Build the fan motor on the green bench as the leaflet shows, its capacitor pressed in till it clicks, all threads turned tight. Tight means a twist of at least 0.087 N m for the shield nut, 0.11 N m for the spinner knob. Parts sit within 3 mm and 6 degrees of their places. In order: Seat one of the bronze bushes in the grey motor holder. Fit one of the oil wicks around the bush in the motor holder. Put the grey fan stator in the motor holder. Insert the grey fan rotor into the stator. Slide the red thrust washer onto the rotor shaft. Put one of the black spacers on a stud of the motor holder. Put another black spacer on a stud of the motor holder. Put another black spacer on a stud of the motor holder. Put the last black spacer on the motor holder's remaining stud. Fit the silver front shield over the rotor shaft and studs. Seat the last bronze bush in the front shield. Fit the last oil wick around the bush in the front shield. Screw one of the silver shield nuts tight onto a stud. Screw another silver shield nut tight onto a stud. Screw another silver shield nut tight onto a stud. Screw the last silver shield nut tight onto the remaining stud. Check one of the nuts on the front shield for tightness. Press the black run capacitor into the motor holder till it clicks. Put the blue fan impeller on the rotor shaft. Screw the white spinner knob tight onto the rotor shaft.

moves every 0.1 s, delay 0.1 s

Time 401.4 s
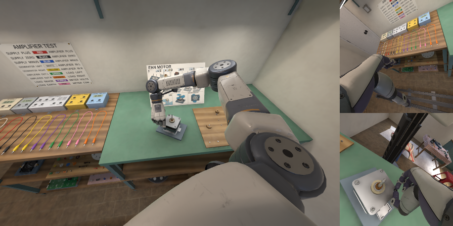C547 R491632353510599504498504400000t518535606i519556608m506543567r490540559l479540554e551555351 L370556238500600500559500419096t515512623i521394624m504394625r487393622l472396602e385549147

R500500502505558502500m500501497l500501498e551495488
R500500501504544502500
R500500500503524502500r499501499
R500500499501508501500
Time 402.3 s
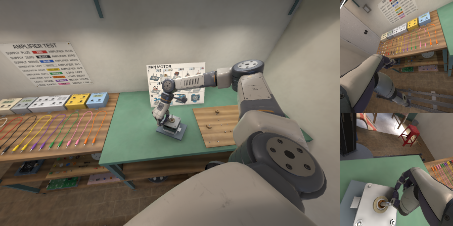C547 R491632354510599503433509426000t518535606i519555608m506545562r490542556l478542551e571553347 L370555238500600500559500419096t515512623i521394624m504394625r487393622l472396602e385549147

R500500499499481499500t500497500i500504500
R500500499497462499500t500497500
R499499499495446498500t500498500i499504500m500500502r500500501l501500501e452504512
R499499499494437498500t500501500m500499506r500500503l501498503e445500511
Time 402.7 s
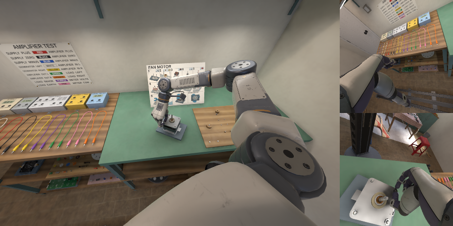C547 R491632353509599504459507409004t518532606i519559608m507544563r490541557l478541552e566554348 L370555238500600500559500419096t515512623i521394624m504394625r487393622l472396602e385550147

R500498499493433497500t500501500m500500506r500499503
R501499498493431497500m500500506l500499505e448499504
R502500498493431497500m500500505r500499506l500500504
R502502499494431497500m500500504e460494500
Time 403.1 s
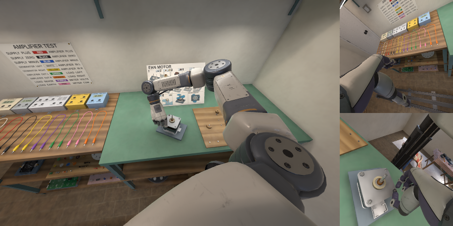C547 R491632353509600503543499410004t518533606i518560608m507544570r490540561l478539556e547556352 L370556238500600500559500419096t515512623i521394624m504394625r487393622l472396602e385550147

R503502500494431497500
R502501501494435497500m500500502l501500501e478490499
R501500500496456498500
R501500500l500500501
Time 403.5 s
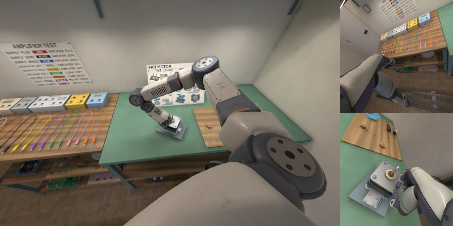C547 R492632353509600503596492473004t518533606i518560608m507544574r490540565l479539559e535553351 L370556238500600500559500419096t515512623i521394624m504394625r487393622l472396602e385550147

Rl500500501
hold
hold
Rt499505500i500495500
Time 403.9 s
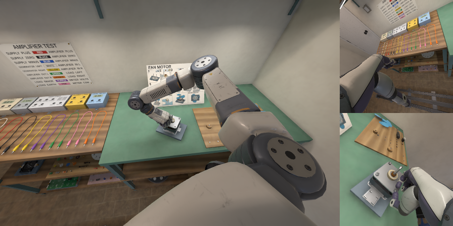C547 R492632353509600503598491482004t518533606i518560608m507544574r490540566l479539560e534552351 L370556238500600500559500419096t515512623i521394624m504394625r487393622l472396602e385549147

hold
Rt500504500i501495500
Rt500498500i500497500
Rt501502498i501496498m500500499l500500499
Rm500500498r500501498l500500498
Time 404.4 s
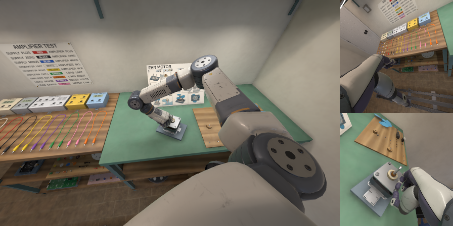C547 R492632353510599503598491482000t517535607i519556609m507544574r490540566l479539560e534552351 L370556238500600500559500419096t515512623i521394624m504394625r487393622l472396602e385549147

Rt501504498i501496498m500500497
Rt500504498
R500500501500502500500r500500499l501500499
R499500501501506500500t500505498i500495497m500500499r500500499
R499501501502515500500t501506498i501494497m500500499r500500498l501500499
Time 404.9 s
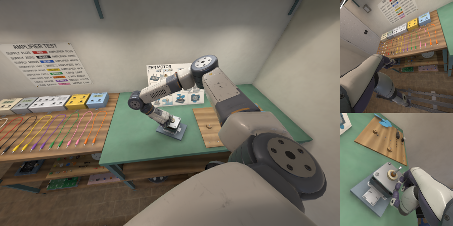C547 R492632353509599503598491481000t518535606i519556608m507544571r490541564l478539558e534552352 L370556238500600500559500419096t515512623i521394624m504394625r487393622l472396602e385549147

R499501500502525501500
R499501500503536501500t501507497i501493496m500500498l500501499e507505501
R498501500504544502500i501492495l500501499
R498501501505549501500t501508496r500500499
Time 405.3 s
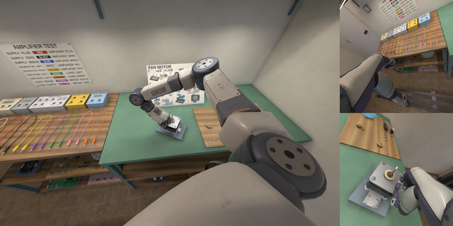C547 R492632353510599503588493454000t517536606i519556608m507544570r490541562l479539556e536553352 L370556238500600500559500419096t515512623i521394624m504394625r487393622l472396602e385549147

R498501501505551502500i502491495m500500499l500500499e524506501
R498501501504548502500t502509495i502490494r500501499
R498501501504541502500
R499500501503530501500t502511495i502489494m500500499r500501499l500500499e521500499
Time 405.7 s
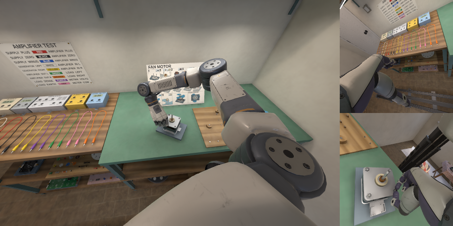C547 R491631353510599504543499410000t517536606i519556608m507544569r490541561l479540555e543555352 L370555238500600500559500419096t515512623i521394624m504394625r487393622l472396602e385549147

R499500501502521501500
R499500501501514501500t502512493i503488493m500500498r500500499
R499501501501511501500
R499501501501510500500t503513492i503487492r500500499l500501499
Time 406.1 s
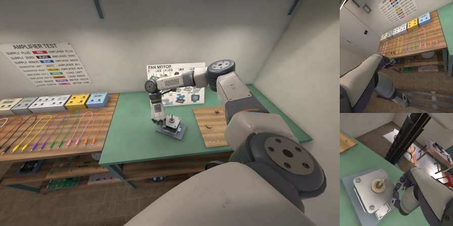C547 R491632353510599503513502401000t517535607i518556608m507544568r490542560l478540554e550555352 L370556238500600500559500419096t515512623i521394624m504394625r487393622l472396602e385549147

R500501501501510500500
R500501501501510500500t503515491i503486491r500500499
R500501501501510500500
R500501500501510500500t503516490i503485490m500501499r499501499l501500499e507497499
